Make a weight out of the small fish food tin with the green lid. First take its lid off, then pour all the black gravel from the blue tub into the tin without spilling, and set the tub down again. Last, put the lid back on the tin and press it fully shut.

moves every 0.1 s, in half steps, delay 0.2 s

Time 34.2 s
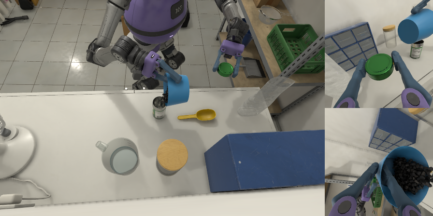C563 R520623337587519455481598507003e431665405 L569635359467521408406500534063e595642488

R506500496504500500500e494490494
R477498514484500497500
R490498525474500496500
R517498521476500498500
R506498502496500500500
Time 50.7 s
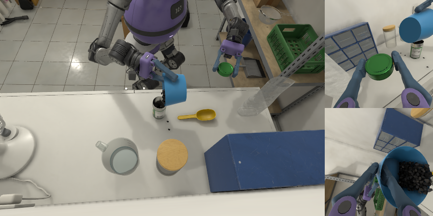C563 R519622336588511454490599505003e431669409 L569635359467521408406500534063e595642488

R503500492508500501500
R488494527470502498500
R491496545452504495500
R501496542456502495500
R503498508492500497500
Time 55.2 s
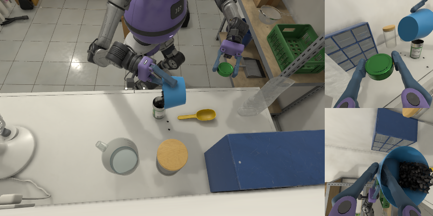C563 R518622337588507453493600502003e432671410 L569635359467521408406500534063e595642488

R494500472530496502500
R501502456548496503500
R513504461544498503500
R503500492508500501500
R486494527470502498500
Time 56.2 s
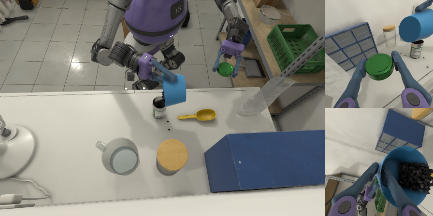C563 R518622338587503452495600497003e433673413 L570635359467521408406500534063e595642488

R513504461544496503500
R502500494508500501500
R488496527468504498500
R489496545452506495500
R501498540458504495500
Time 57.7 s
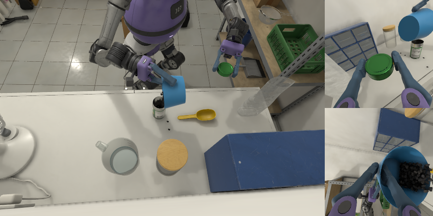C563 R518622335588509454494599508003e433670409 L569635359467521408406500534063e595642488

hold
hold
R505504484522500502500
R508506474536500503500
R498500496508500501500
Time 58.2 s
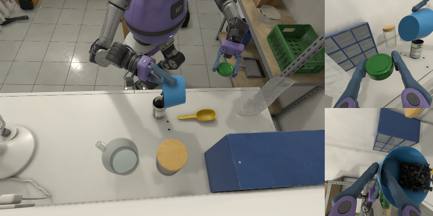C563 R518623334588512455494599515003e433668407 L569635359467521408406500534063e595642488

R488494529470502498500
R493494546452504495500
R503496540456504495500
R502500506492500497500
R494500472530496502500
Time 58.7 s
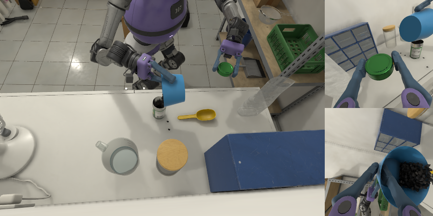C563 R518622340587501451496600495003e434674415 L570635359467521408406500534063e595642488

R501502456548496503500
R513504461544498503500
R503500492508500501500
R488494527470502498500
R491496545452504495500
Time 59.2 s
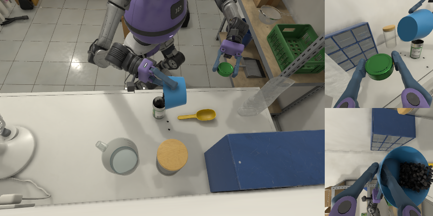C563 R518623333588513455494598517003e433667405 L570636359467521408406500534063e595642488

R503498540456506495500
R502498506492502497500
R494498472530496502500
R501502456548494503500
R513506461544496503500
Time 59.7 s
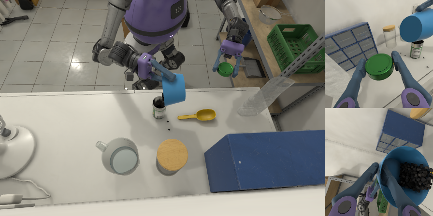C563 R517622337588506453496600505003e434672411 L569635359467521408406500534063e595642488

R502500494508500501500
R486494527468504498500
R491496545452506495500
R505498540458504495500
R502498506492500497500
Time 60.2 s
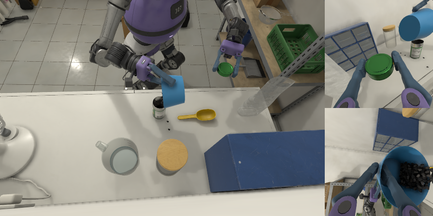C563 R517622337588504452497600503003e434673413 L569635359467521408406500534063e595642488

R494498472530496502500
R501502456548494503500
R513506461542496503500
R503500492508500501500
R486494527470504498500
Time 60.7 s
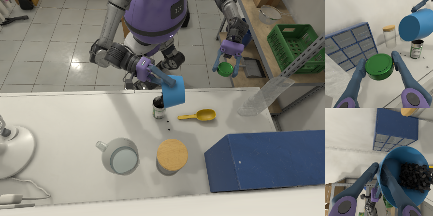C563 R518623332589515456495597523003e434668405 L570635359467521408406500534063e595642488

R491496545452506495500
R505498540456506495500
R502498506492500497500
R494498472530496502500
R501502456548494503500e486448439
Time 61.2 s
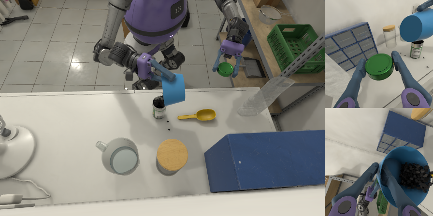C563 R517622338588502452498600501003e435675415 L570635359467521408406500534063e595642488

R513506461544494503500
R502500494508500501500
R486496527470506498500
R491496545452506495500
R503498542456504495500
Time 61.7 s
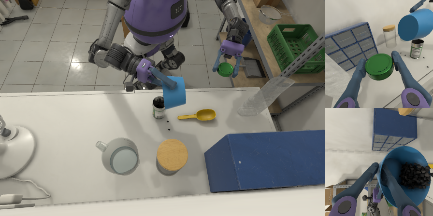C563 R517622335588508453497599512003e433670410 L570635359467521408406500534063e595642488

R501500508492500497500
R494500472530496502500
R501502454548494503500
R513504461544494503500
R503500492508500501500
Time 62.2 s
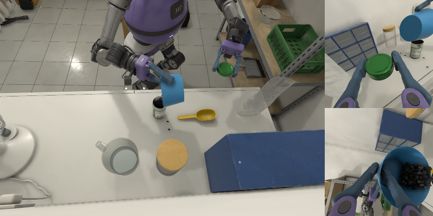C563 R517623334589509455498599515003e433670409 L569635359467521408406500534063e595642488

R486494527470506498500
R489494545452508495500
R503498542456506495500
R506500506492500499500
R502500474526494502500
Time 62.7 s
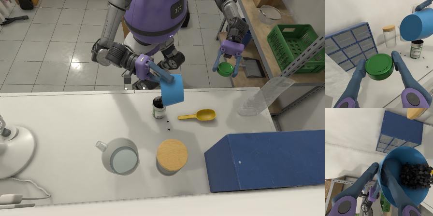C563 R517622340587498451500600495003e435676417 L570635359467521408406500534063e595642488

R498498474526496502500
hold
hold
hold
hold
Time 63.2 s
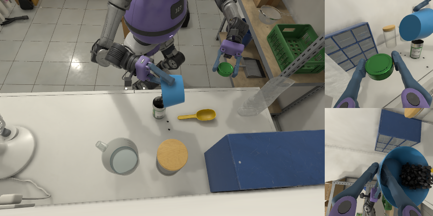C563 R516622336588505453499600509003e434672411 L569635359467521408406500534063e595642488

hold
hold
hold
hold
hold
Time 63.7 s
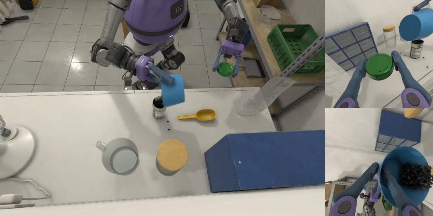C563 R516622336588505453499600509003e434672411 L569635359467521408406500534063e595642488

R505502482522498502500
R508506468536496503500
R499500492506498500500
R488496527468504496500
R493494546452508495500
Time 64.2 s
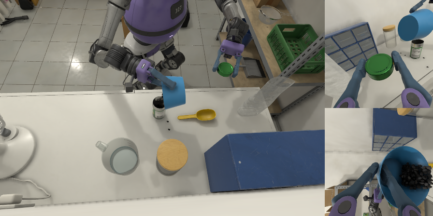C563 R517623332589511455498598520003e434669407 L570636359467521408406500534063e595642488

R503498540458506495500
R502500506494500498500
R494500472530496502500
R501500456546494503500
R513504463542494503500
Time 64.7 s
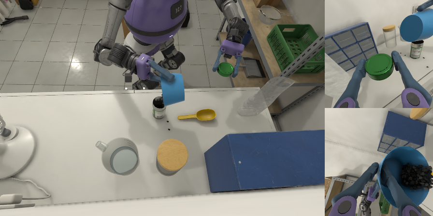C563 R516622336588503452500600506003e434674413 L569635359467521408406500534063e595642488

R503500492508498501500
R486496525470504496500
R491496545452508495500
R503498542458508495500
R501498508492502497500
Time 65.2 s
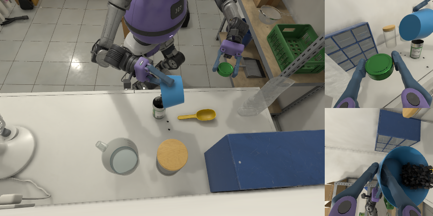C563 R516622337588500452501600503003e435675414 L569635359467521408406500534063e595642488

R494500470530494502500
R501502454548492503500
R511504461542494503500
R502500494508500501500
R488496527470506496500
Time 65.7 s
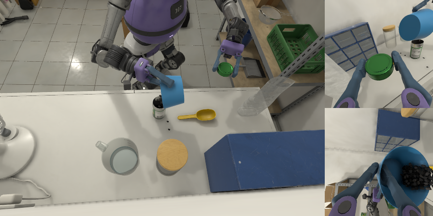C563 R517623332589510456500598522003e435669407 L569635359467521408406500534063e595642488

R491496545452508495500
R503498540458506495500
R502498506492500497500
R494498472530494502500
R501502456548492503500
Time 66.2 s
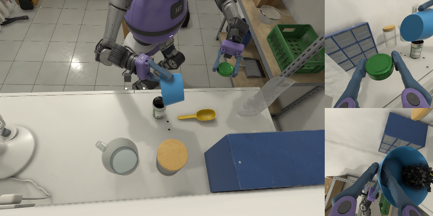C563 R516622339587496451504600497003e436677417 L570635359467521408406500534063e595642488

R511506461542494503500
R502500494506500500500
R486494527470506496500
R491496545454508495500
R503498540458508495500
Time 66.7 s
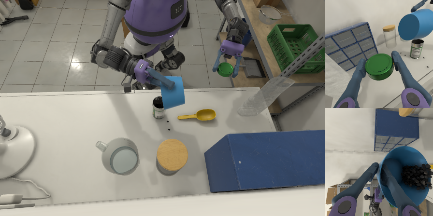C563 R515622335588504453502599512003e435673412 L569635359467521408406500534063e595642488

R502500506492502497500
R494500472528494502500
R501502456546490503500
R511504461544492503500
R503500492508500501500
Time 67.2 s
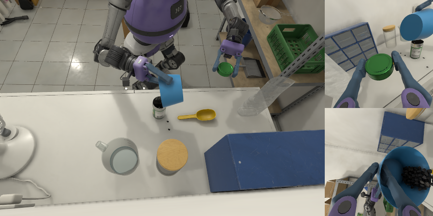C563 R515622334589504454503599515003e435673411 L569635359467521408406500534063e595642488

R486494527470506496500
R491496545454510495500
R503498540458508495500
R501500508492500497500
R494500472528494502500
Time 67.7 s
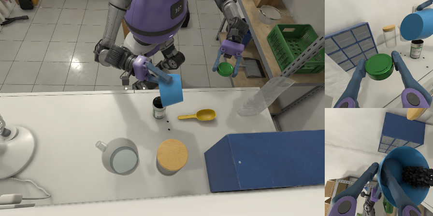C563 R515622339587493451506600496003e437678419 L570635359467521408406500534063e595642488

R501502456546490503500
R513504461542492503500
R503500492508500501500
R486494527470508496500
R489496545454510495500
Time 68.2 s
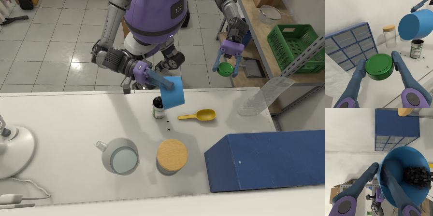C563 R516622332589506455503598521003e435671409 L570636359467521408406500534063e595642488

R501498540458508495500
R505500508492500497500
R502500476526494502500
R500498474526494502500
R499498490
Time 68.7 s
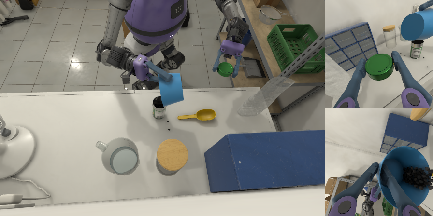C563 R515622337588497452506600505003e436676416 L569635359467521408406500534063e595642488

hold
hold
R500500500
hold
hold
